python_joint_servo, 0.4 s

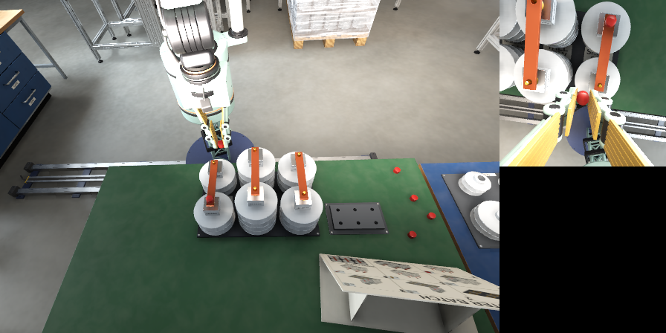R joints 4 25 135 4 20 12, 552 -30 270, 1 2 -100, -34 -94 -2, 21. Torso joints 202. Base. Camera 1078 -78 852, -56 14 -82, 32 94 -6
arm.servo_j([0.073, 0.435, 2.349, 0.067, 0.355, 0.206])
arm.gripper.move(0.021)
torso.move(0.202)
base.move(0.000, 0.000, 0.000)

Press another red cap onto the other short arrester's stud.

arm.servo_j([0.128, 0.458, 2.360, -0.006, 0.322, 0.220])
arm.gripper.move(0.000)
